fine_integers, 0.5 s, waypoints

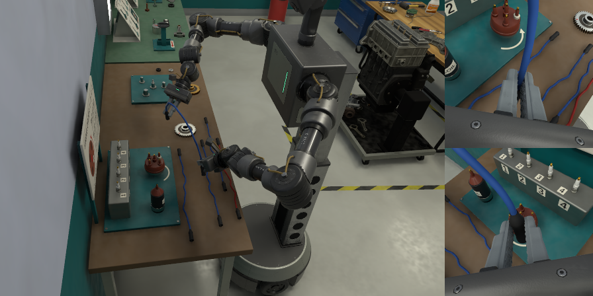R 564 -97 285, 53 59 -61, 76 -64 5, 16. L 460 163 226, 43 -64 -64, -84 -54 -2, 6. Base. Camera 693 1225 1251, -21 -72 -66, -97 21 8
56376,-9650,28503,-23035,-11024,-11620,1607,45966,16348,22558,22249,-12215,10597,630,0,0,0

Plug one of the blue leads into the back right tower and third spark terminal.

52233,-12806,21300,-24625,-16879,-5932,47,45488,22398,15957,22101,-17736,6449,0,1,0,0
